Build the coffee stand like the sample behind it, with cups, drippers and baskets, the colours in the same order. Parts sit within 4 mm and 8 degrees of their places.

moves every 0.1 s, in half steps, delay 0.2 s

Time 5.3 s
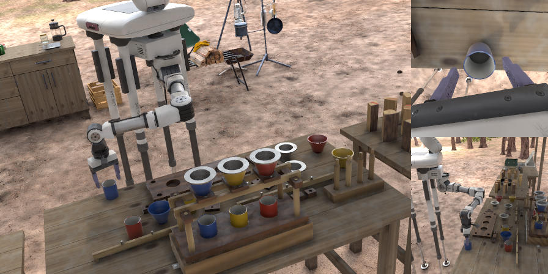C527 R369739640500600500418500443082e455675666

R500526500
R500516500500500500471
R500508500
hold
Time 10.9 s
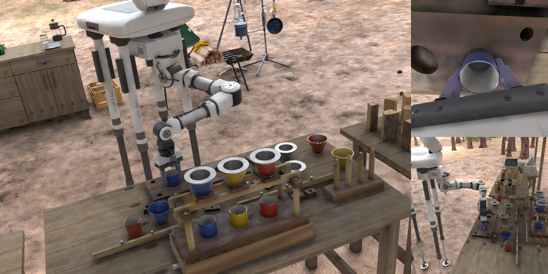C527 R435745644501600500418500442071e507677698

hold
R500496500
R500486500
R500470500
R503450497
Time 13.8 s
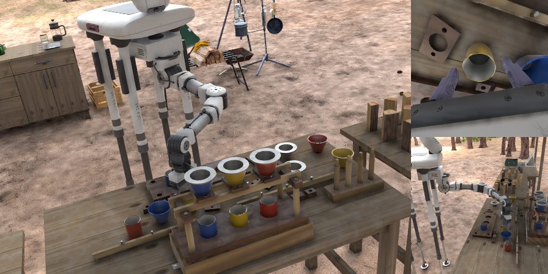C527 R453741600499600500435499424082e491675682

R502522500
R500514500500500500471
R500508500
R500504500
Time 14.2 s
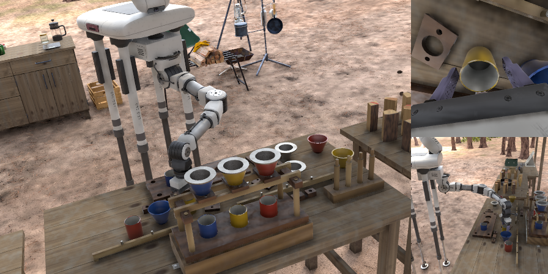C527 R453746600499600500435499424082e490678682

hold
hold
hold
R500490502e502484499
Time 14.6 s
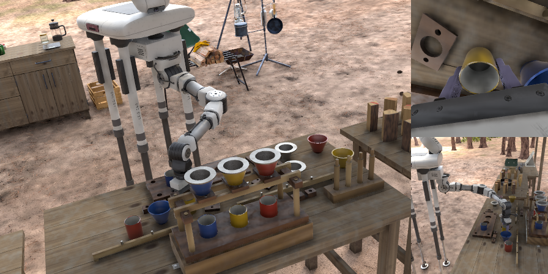C527 R453746600499600500435499424057e490679682

R499478504e506480501
R502462517
R506454532
R509450556
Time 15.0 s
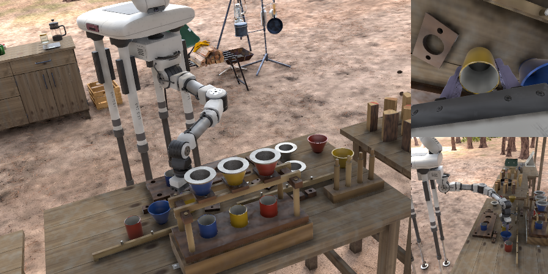C527 R453742601499600500435499424057e492675683

R510452575
R513460588e562478559
R514468594e560480564
R515476598e554486565
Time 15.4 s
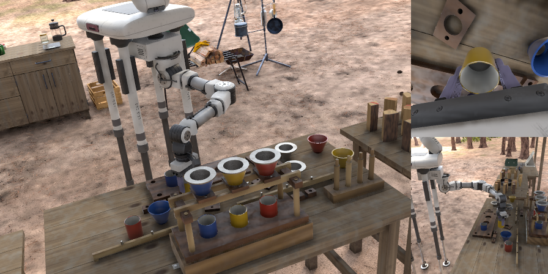C527 R455732616499600499435499424057e504671693

R514480600e553490571
R514490600e546498571
R513502596e540506570
R512512583e534506564
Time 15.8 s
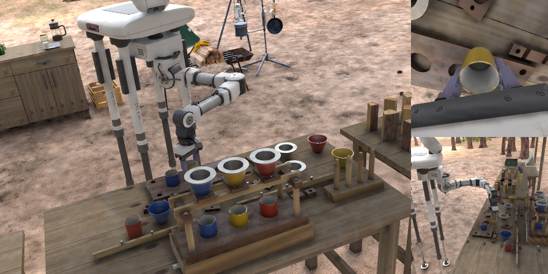C527 R458728637500600499435499424057e515669708

R511524573e524514553
R507530547e516514537
R503538528e507516520
R501534511
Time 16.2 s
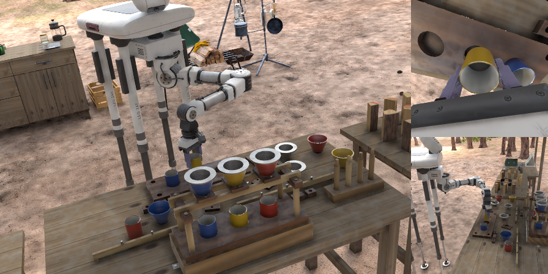C527 R461733652500600500435499424057e521671720

R501522502
R500510500
hold
R500500500
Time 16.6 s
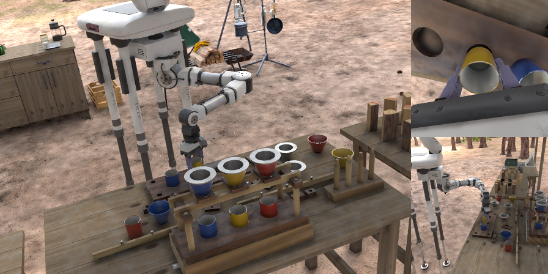C527 R461738654499600500435500424057e521674721

hold
R500500500
R500504500
R500510500
R500512498
R500510498
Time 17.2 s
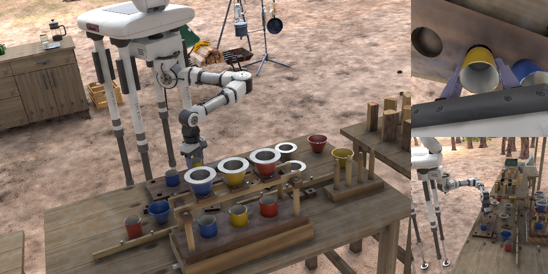C527 R461739654499600500435500424057e521675721

R500510500
R500510500
R500510500
R500510500
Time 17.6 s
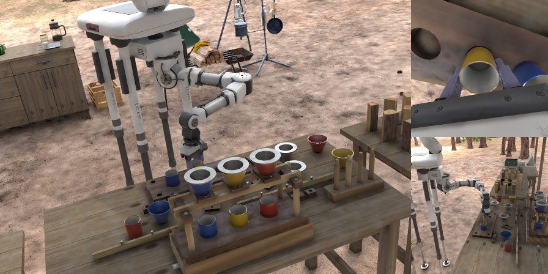C527 R461741653499600500435500424057e521676721

R500510500
R500510500
R500510500
R500510500
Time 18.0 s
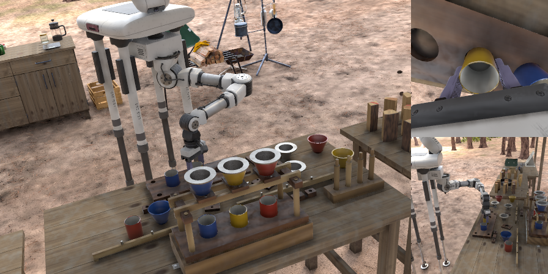C527 R461744653499600500435500424057e521677721

hold
R500502500
hold
hold
R500502500500500500519
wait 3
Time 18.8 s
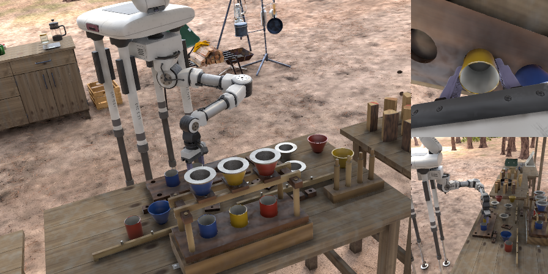C527 R461745653499600500435500424057e521678721

hold
hold
R500496502
R500486500
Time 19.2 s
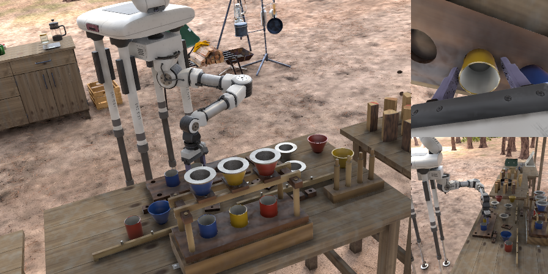C527 R461745653499600500435500424076e521678721

R502474500e502484500
R500464500e502476499
R500456500e504474501
R500448500e500474498
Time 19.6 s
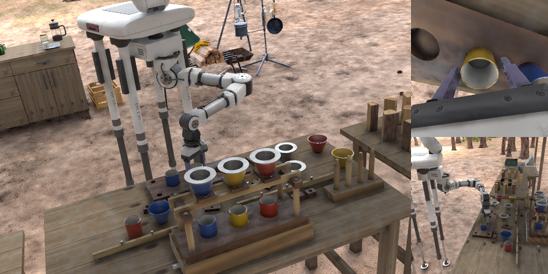C527 R461740654500600500435500424076e521675721

R502446499e500472498
R500458500
R500474500
R500488500
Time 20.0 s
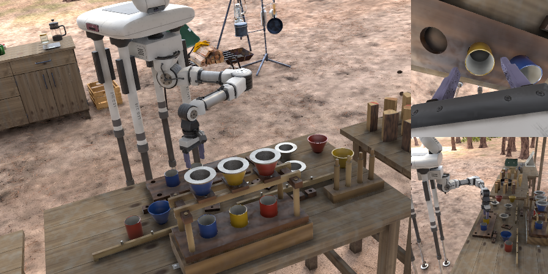C527 R461730654500600500435500424076e521670721

hold
R500500500
hold
B502498497
B511492487
B523482472
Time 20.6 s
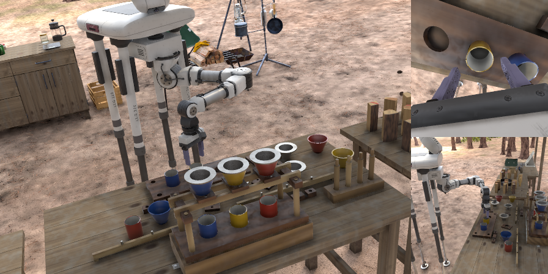C527 R461728654500600500435500424076e521669720

B531475462
B531475462
B523482472
B510492488
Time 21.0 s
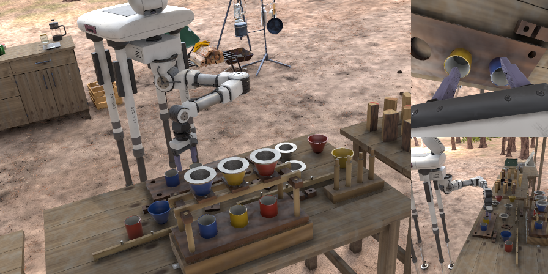C527 R448729636499600500429500430076e513669695

hold
hold
hold
hold
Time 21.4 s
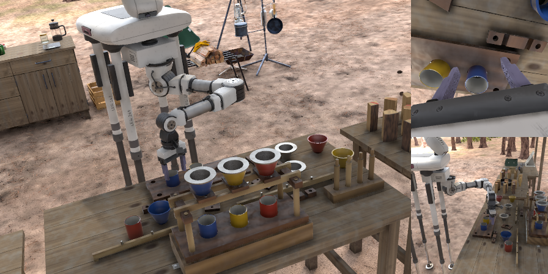C527 R442728629500600500426500432076e510669689

hold
hold
R497488497
R492476490e497482487
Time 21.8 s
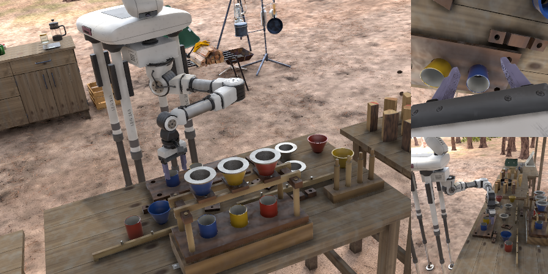C527 R442728630500600500427500432076e510669689

R482468471500498500500e484476471
R471466452500496500506
R455470431500496500500
R445476416500496500500
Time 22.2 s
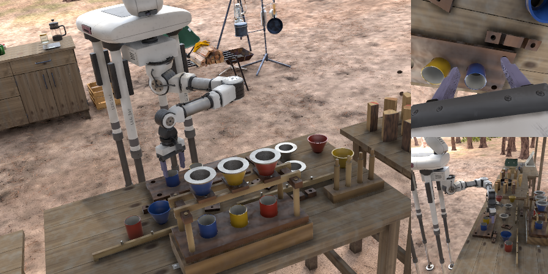C527 R440723625499600500427500431076e507665683

R438486408500494500500e431488419
R437494406498494500500e425490422
R437500406498494500500e419494426
R439506406e414498431
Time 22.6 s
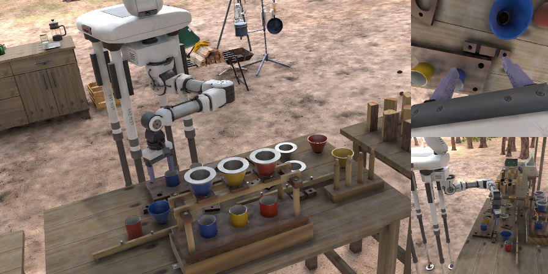C527 R428719607499600501430500429082e492663666

R439514406498496500500
R441518407498494500500
R446526417498494500500
R454532427498496500500e413512460
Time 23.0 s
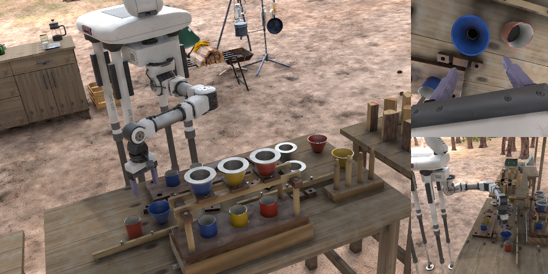C527 R414720588499600501432500426082e473664652

R464536444498496500500e432512475
R475536459e449514483
R485534476
R495526488
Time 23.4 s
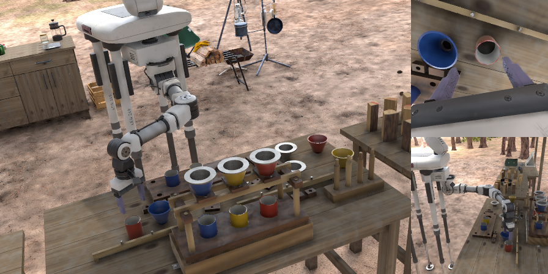C527 R405727574499600501435500424082e457667646

R499514496
hold
hold
hold
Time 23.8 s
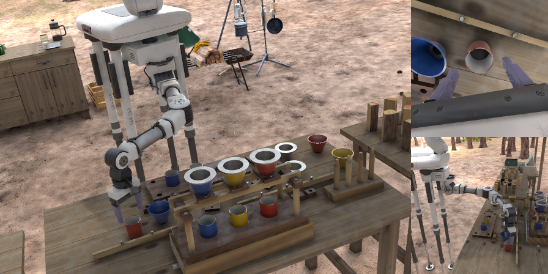C527 R404731571499600500435500424082e455669645

R500506500
R500514500
R501524502
R501530502
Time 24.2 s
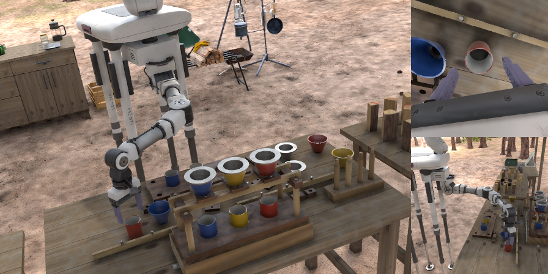C527 R404733571500600500435500424082e455670645

R500538500
R498540500500500502500
R500538500
R502534500
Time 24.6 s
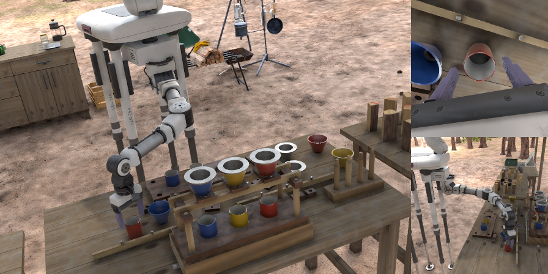C527 R404740571499600500435499424082e455674646

R500526500
R498516500500500500471e496502499
R500508500
R500504500
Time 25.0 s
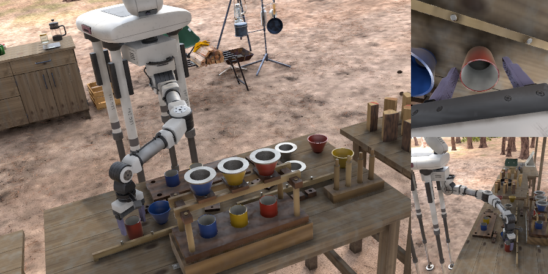C527 R404746571499600500435499424082e454677646

hold
hold
hold
hold
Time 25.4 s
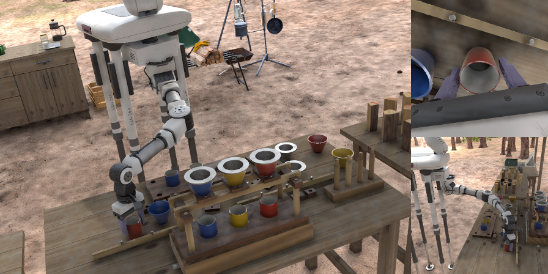C527 R404746571499600500435499424058e454677646

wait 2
R500486500
R500472500
R500450500
R500436500
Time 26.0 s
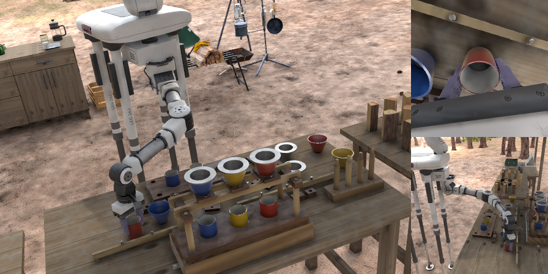C527 R404745571499600500435499424058e455676646

R502432500e505464497
R507438506e512464501
R521446522e537466509
R539454543
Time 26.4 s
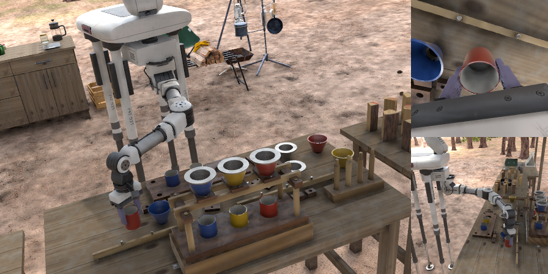C527 R404732571499600500435499424058e457669646

R557464562
R569468573
R573476580e596490553
R574480582e592486560
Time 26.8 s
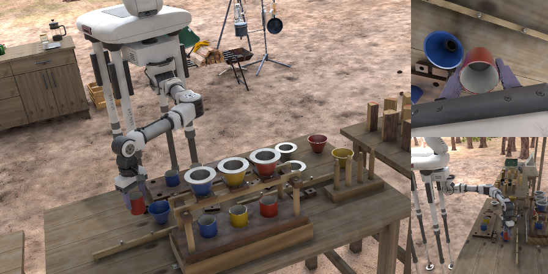C527 R413723582499600499435499424058e474665653

R574484582e587492565
R576488583e582498570
R576490583e576496575
R576494585502500500500e571500579
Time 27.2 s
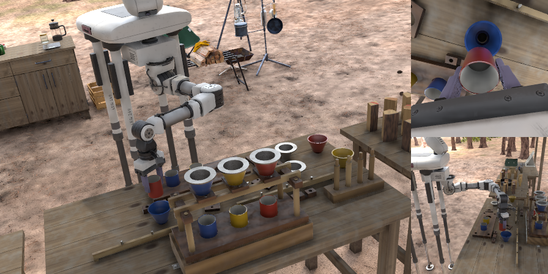C527 R429719599499600499435499424058e494663667

R576496583e567500587
R576498583e562502592
R576500583e556506596
R574502582e551506601
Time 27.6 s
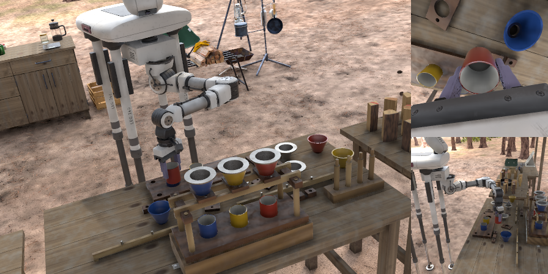C527 R445718617499600499435499424058e508663686

R574508582e544508606
R574510582e537508608
R574512582502500500500e529508614
R574516582e521506614
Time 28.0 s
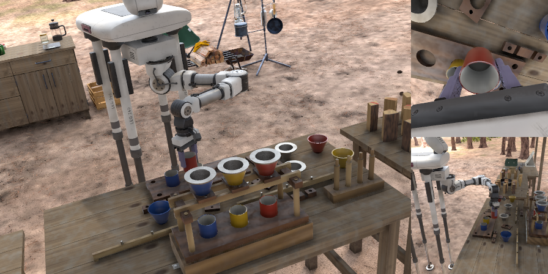C527 R461718634499600499435499424058e518665709

R573524580
R569530577
R562538567
R550546556
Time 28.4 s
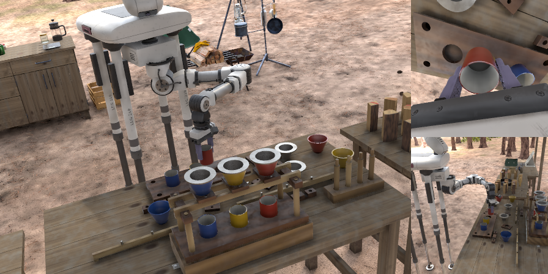C527 R477723652499600500435499424058e521668734

R534550537e493518554
R519548521e495512530
R508538510e497516514
R501526502e498516501
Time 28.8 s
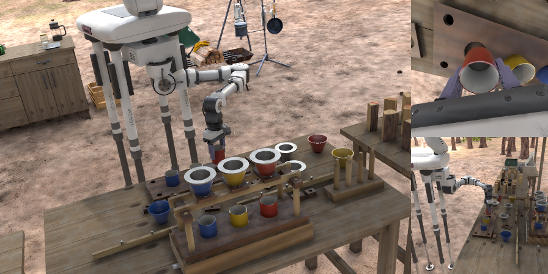C527 R487733662499600500435499424058e520672747

R500512500e500508502
hold
R500500500
hold
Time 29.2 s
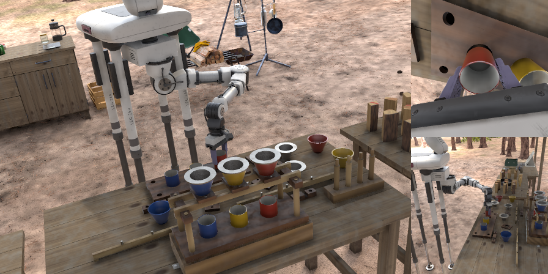C527 R487738663499600500435499424058e520674747

hold
R500502500
R500506500
R500508500
R500508500
R500508500
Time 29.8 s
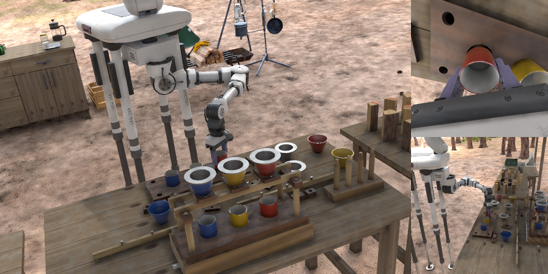C527 R487739663499600500435499424058e519675747

R500508500
R500510500
R498512500
R498512500
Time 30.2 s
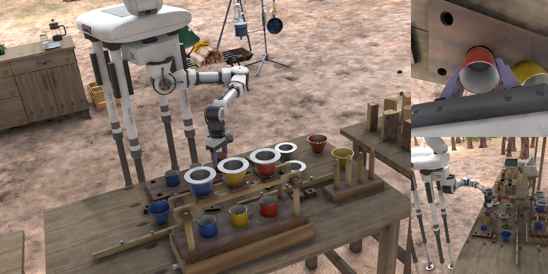C527 R487740663499600500435499424058e519676747

R500510500
R500510500
R500510500
R500510500
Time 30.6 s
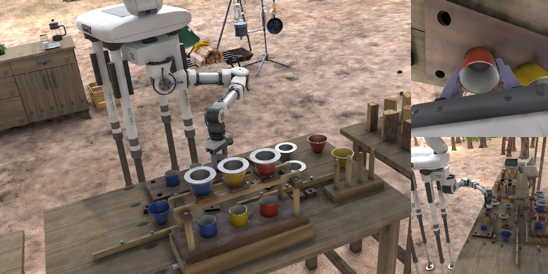C527 R487743663499600500435499424058e519678747

R500510500
hold
R500502500
R500500500
